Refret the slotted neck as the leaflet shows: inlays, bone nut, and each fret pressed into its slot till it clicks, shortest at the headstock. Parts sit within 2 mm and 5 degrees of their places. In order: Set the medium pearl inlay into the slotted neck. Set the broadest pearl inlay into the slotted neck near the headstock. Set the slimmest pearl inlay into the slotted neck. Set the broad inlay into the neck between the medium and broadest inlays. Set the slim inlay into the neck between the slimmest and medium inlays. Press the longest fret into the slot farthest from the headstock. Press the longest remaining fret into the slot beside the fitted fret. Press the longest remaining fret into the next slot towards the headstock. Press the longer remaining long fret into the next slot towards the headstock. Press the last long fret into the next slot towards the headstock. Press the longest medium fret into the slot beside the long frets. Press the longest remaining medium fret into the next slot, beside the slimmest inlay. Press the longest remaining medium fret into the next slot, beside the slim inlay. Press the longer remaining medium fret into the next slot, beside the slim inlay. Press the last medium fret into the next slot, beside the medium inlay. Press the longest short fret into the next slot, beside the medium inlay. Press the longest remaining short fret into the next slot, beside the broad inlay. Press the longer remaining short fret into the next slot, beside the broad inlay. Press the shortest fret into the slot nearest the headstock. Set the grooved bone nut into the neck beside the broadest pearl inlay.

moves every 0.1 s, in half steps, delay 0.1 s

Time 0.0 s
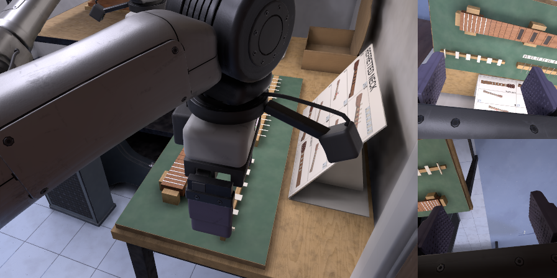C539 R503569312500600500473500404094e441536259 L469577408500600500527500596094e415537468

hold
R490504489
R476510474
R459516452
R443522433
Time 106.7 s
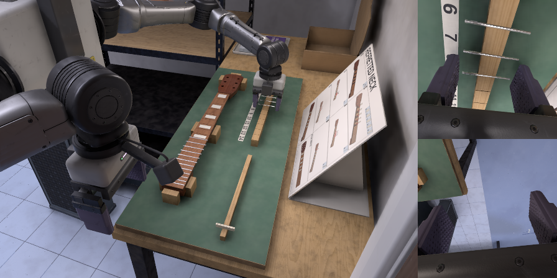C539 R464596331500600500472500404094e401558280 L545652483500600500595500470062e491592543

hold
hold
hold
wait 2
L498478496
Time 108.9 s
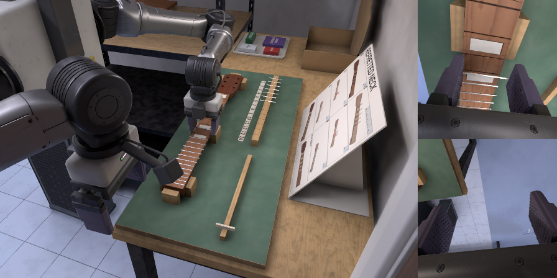C539 R464596331500600500472500404094e401558280 L492644438500600500595500470054e504599519

L497506498
hold
hold
L500504500
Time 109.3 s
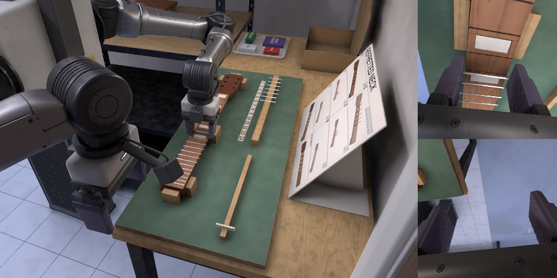C539 R464596331500600500472500404094e401558280 L491645438500600500595500470054e504600518

L500508500
L500510500
L500510500
L500510500
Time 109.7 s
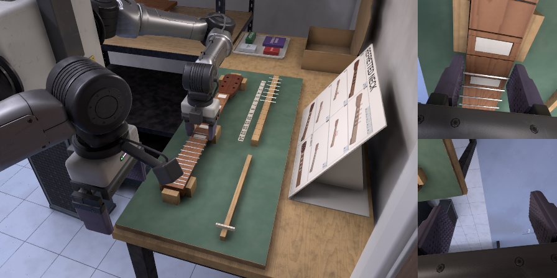C539 R464596331500600500472500404094e401558280 L491646438500600500595500470054e504601518

L500512500
L500516500
L502516501
L502514501
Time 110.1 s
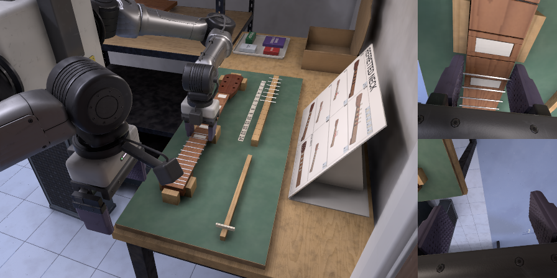C539 R464596331500600500472500404094e401558280 L491647438500600500595500469055e504601518

hold
hold
L502504501
L502498501
L502496501
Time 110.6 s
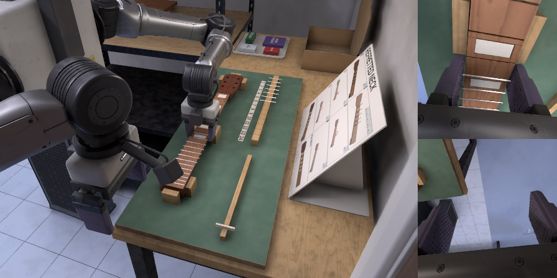C539 R464596331500600500472500404094e401558280 L491647438500600500595500469054e504601518

hold
hold
L502498501
L502502501500500500510
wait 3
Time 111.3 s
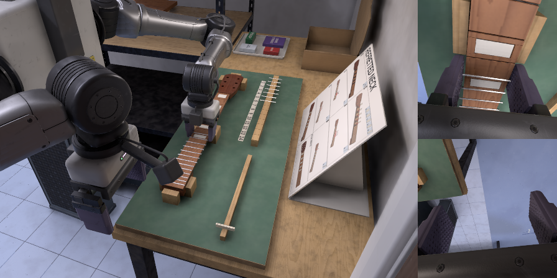C539 R464596331500600500472500404094e401558280 L491647438500600500595500470058e504601518

hold
hold
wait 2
L500490500
L503480502
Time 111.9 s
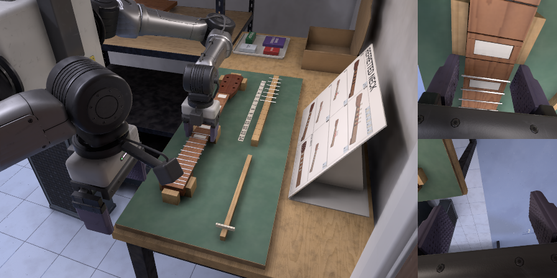C539 R464596331500600500472500404094e401558280 L491647438500600500595500470064e504601518

L521472519
L544472540
L563480558
L573492569
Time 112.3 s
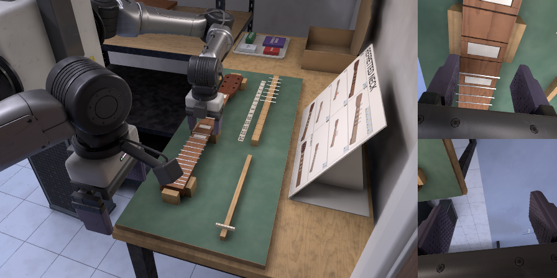C539 R464596331500600500472500404094e401558280 L497642443500600500595500470064e501596526

L577500574
L578500572
L578500572e470476550
L578500572
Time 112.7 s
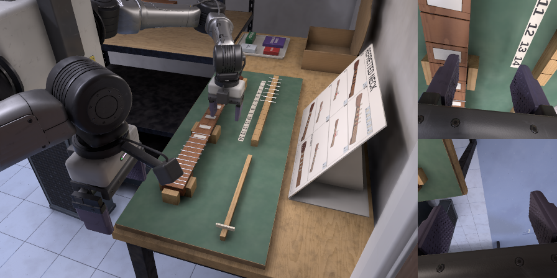C539 R464596331500600500472500404094e401558280 L513641458499600500595501469064e494592539

L579500575
L578500572
L578500572
L578500572
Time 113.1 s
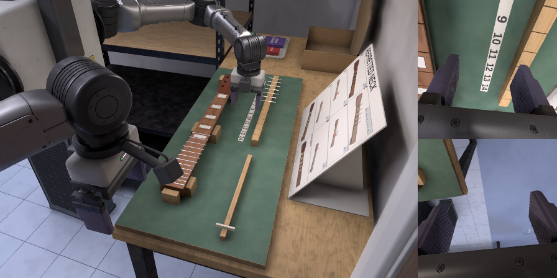C539 R464596331500600500472500404094e401558280 L530642474499600500595501469064e490589545

L576508571
L571520565
L548534545
L524540522
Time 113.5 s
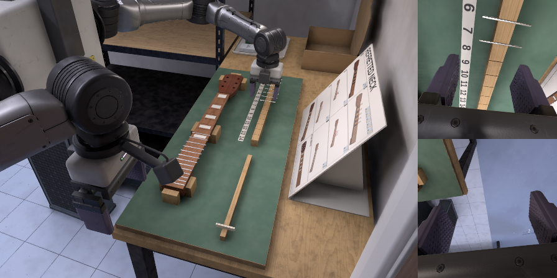C539 R464596331500600500472500404094e401558280 L545644488499600500595501470064e489590546

L508528507
hold
L500500500
hold
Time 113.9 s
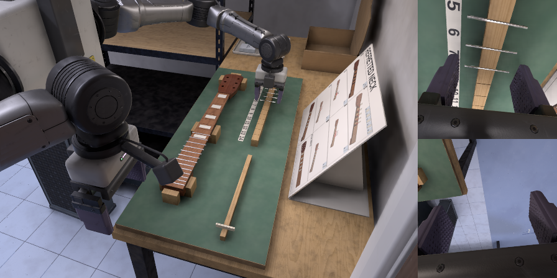C539 R464596331500600500472500404094e401558280 L547649490500600500595500470064e489591546

L498502499
L501510498
L500518500e500500500
L500518500e500500500
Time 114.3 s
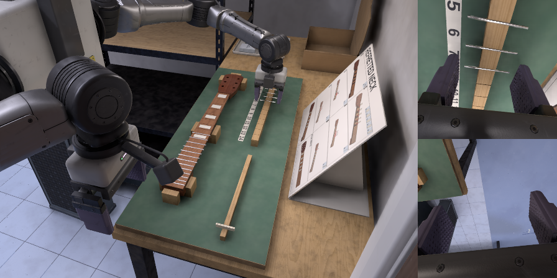C539 R464596331500600500472500404094e401558280 L547650490500600500595500470064e489591546

L500510500
hold
hold
L500500500500500500479
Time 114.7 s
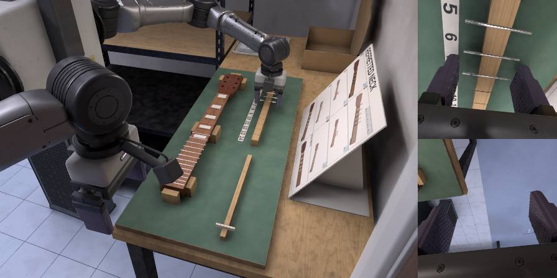C539 R464596331500600500472500404094e401558280 L547652490500600500595500470064e489591545

hold
hold
hold
hold
hold
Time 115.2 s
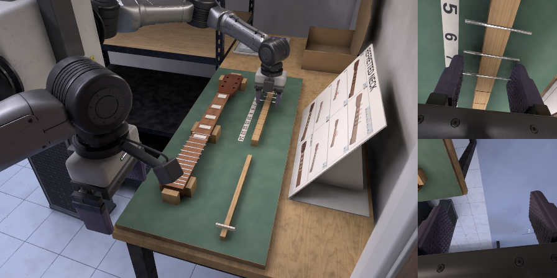C539 R464596331500600500472500404094e401558280 L547652490500600500595500470054e489591545

hold
hold
L498476496
L489454491
L468446472
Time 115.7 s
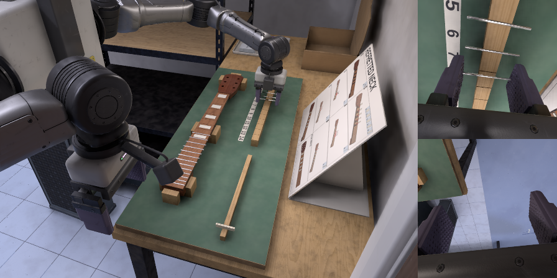C539 R464596331500600500472500404094e401558280 L546647489500600500595500470054e489590546

L441458451500500500500
L425476434
L418492430
L417500428e514502485
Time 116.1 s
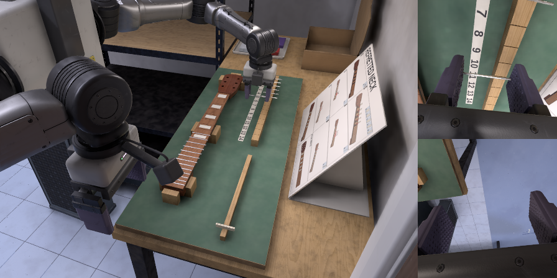C539 R464596331500600500472500404094e401558280 L532641477501600500595500470054e489589546

L416500429
L416500429
L415502428
L417502428
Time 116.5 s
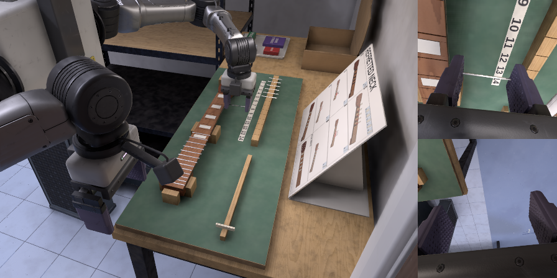C539 R464596331500600500472500404094e401558280 L514641462501600500595500470054e493591541

L417502428
L418502430
L423506433
L442516449
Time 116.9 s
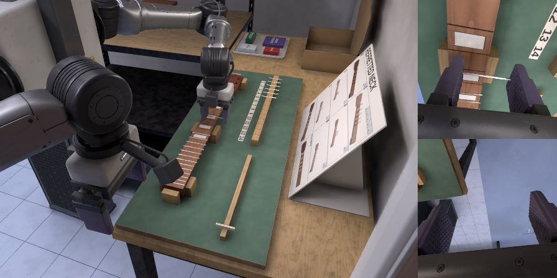C539 R464596331500600500472500404094e401558280 L498642447501600500595500470054e500596529

L465524470
L486518489
hold
L500500500
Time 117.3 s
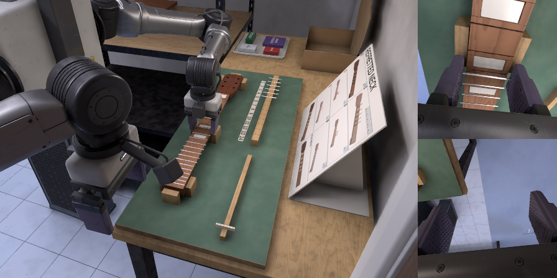C539 R464596331500600500472500404094e401558280 L493645443500600500595500470054e502599524

hold
hold
L500504500
L502508501
L500510500
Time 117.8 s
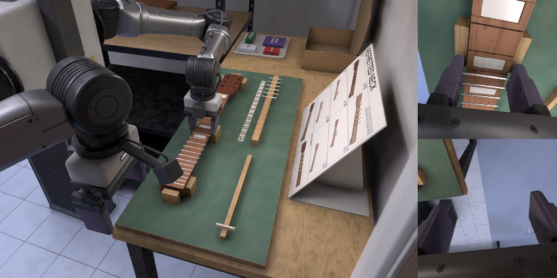C539 R464596331500600500472500404094e401558280 L493646443500600500595500470054e502599524

L500508500
L500508500
L500512500
L500514500
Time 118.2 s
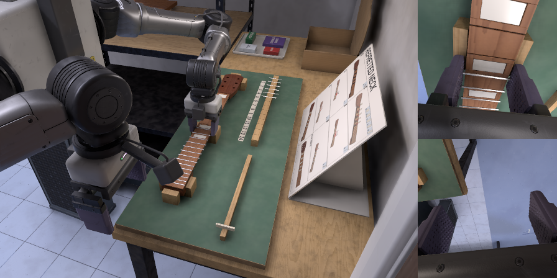C539 R464596331500600500472500404094e401558280 L493647443500600500595500470054e501600524

L500516500
hold
hold
hold
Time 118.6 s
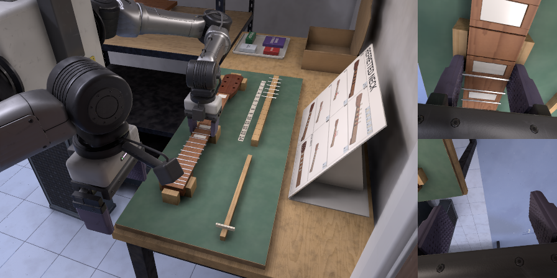C539 R464596331500600500472500404094e401558280 L493647443500600500595500470054e501600524

L500504500
L500496500
L500494500
hold
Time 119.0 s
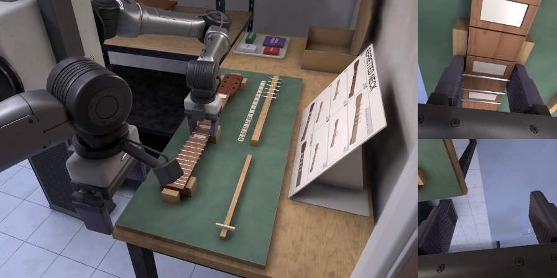C539 R464596331500600500472500404094e401558280 L493647443500600500595500470054e501600524

hold
hold
hold
L502500501
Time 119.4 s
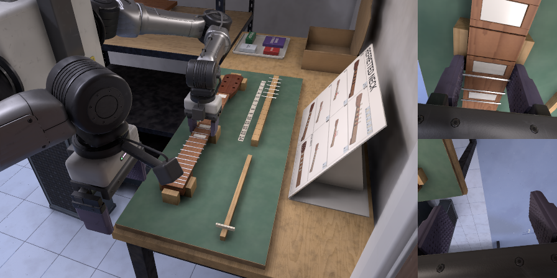C539 R464596331500600500472500404094e401558280 L493647443500600500595500470054e501600524

L502502501500500500510
hold
L500500500
hold
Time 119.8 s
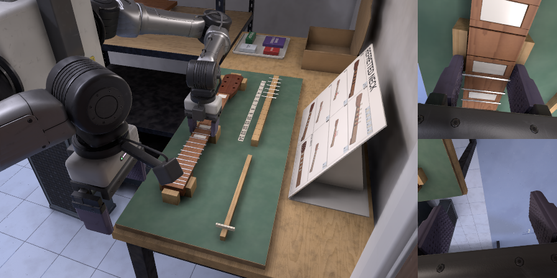C539 R464596331500600500472500404094e401558280 L493647443500600500595500470064e501600525

hold
hold
L500490500
L504480505
L523472521e496472523
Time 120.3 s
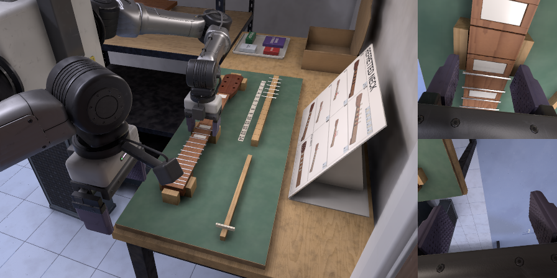C539 R464596331500600500472500404094e401558280 L493645443500600500595500470064e501599525

L544472540e485464545
L562480560
L574492572
L577500574
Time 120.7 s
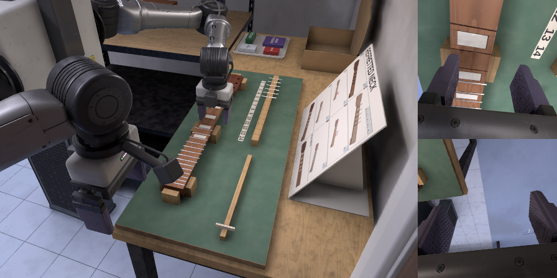C539 R464596331500600500472500404094e401558280 L505641455500600500595500470064e496593536

L578500572
L580500573
L579500575
L577500574
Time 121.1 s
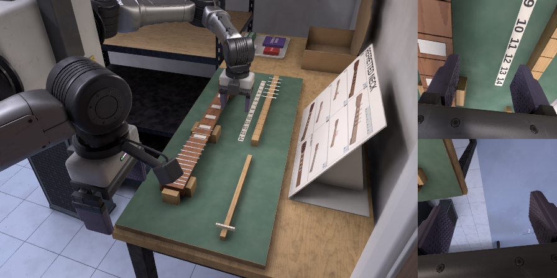C539 R464596331500600500472500404094e401558280 L521641470500600500595500470064e490590545

L579500575
L580500573
L578500572
L575510573e497490505
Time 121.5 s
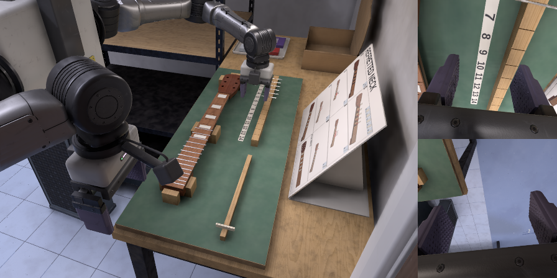C539 R464596331500600500472500404094e401558280 L538641486499600500595500470064e487588549

L571520568
L550532546
L524540522
L506530506
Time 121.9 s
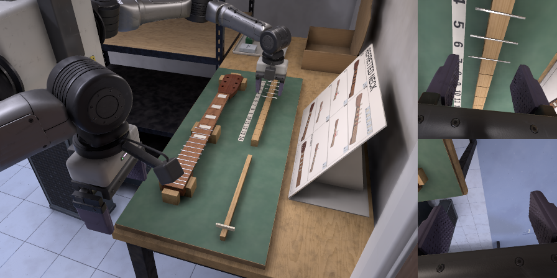C539 R464596331500600500472500404094e401558280 L549647496500600500595500470064e487589548

hold
L500502500
hold
hold
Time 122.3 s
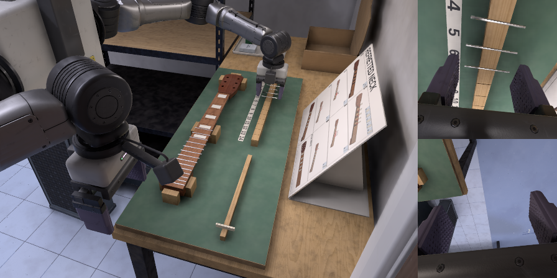C539 R464596331500600500472500404094e401558280 L549649496500600500595500470064e487589548

hold
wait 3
L501508498
L501516498
L498516499
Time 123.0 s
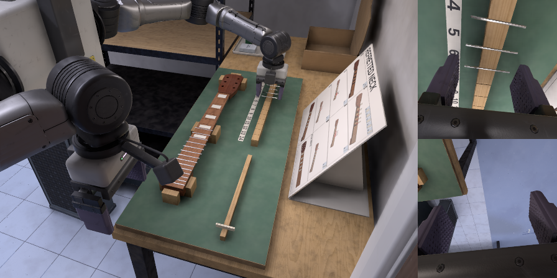C539 R464596331500600500472500404094e401558280 L549650496500600500595500470064e487590548

L498508499
L500504500
hold
L500500500500500500479
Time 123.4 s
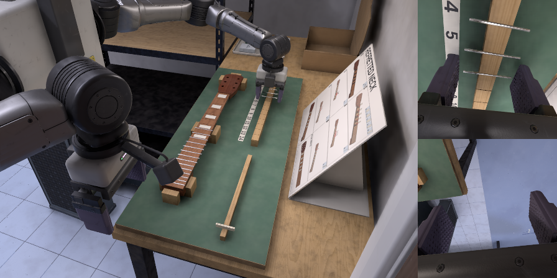C539 R464596331500600500472500404094e401558280 L549652496500600500595500470064e487590548

hold
hold
hold
hold
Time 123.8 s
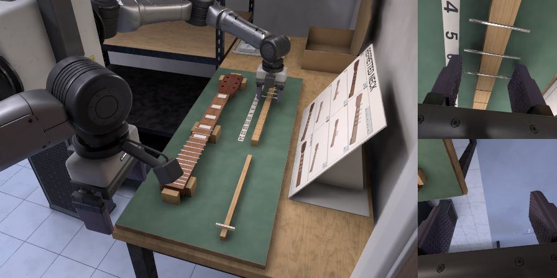C539 R464596331500600500472500404094e401558280 L549652496500600500595500470054e487590548

hold
hold
hold
L497476498
L489454491
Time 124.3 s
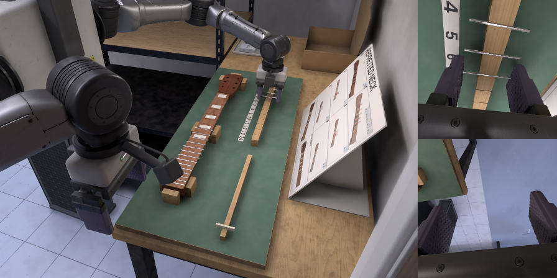C539 R464596331500600500472500404094e401558280 L548650496500600500595500470054e487590548

L466448471
L442460449
L425476434
L419492429
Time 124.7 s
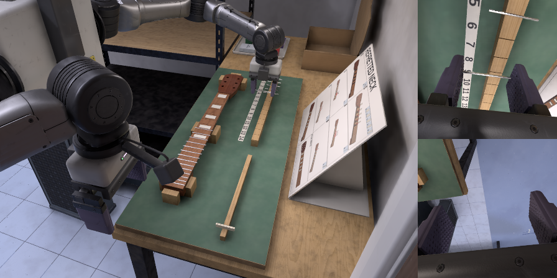C539 R464596331500600500472500404094e401558280 L538641487501600500595500470054e486588549

L416500427e508504491
L416502427e515504483
L417502428e519504479
L417502428e524512472
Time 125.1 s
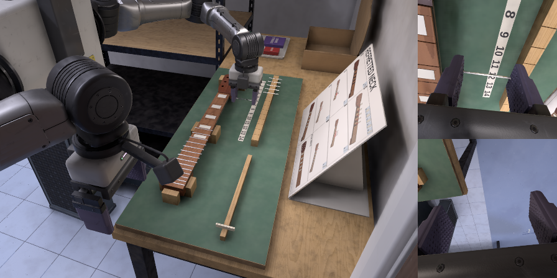C539 R464596331500600500472500404094e401558280 L521642472500600500595500470054e489589546

L418500426
L416500427
L417502428
L423506433
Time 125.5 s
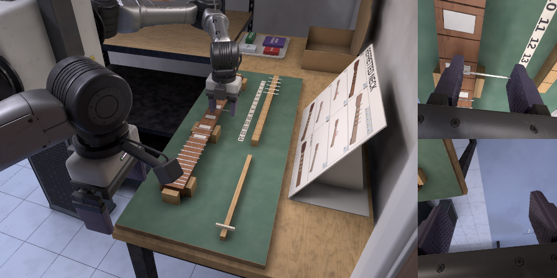C539 R464596331500600500472500404094e401558280 L503642456500600500595500470054e495593538

L444516450
L465524470
L484518488
L495506497
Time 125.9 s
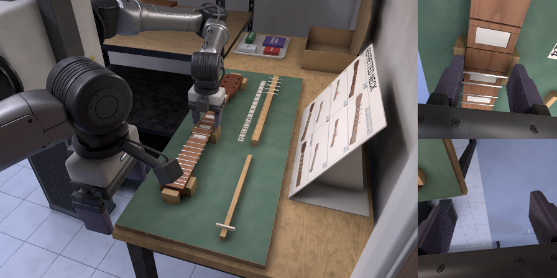C539 R464596331500600500472500404094e401558280 L495645449500600500595500470054e499597531

hold
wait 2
L500500500
L500502500
L502506501
